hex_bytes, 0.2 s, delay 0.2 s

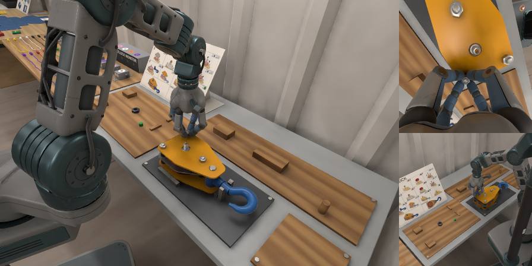R -17 448 606, 1 100 0, -87 0 49, 16, tips 0 -17 156, 17 0 156, 0 18 156, -17 0 157. Base. Camera 540, 3 60 80, 100 -5 0

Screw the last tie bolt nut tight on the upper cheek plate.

80180680680D805DA7FEF800800800800800800800800800800800800800800800
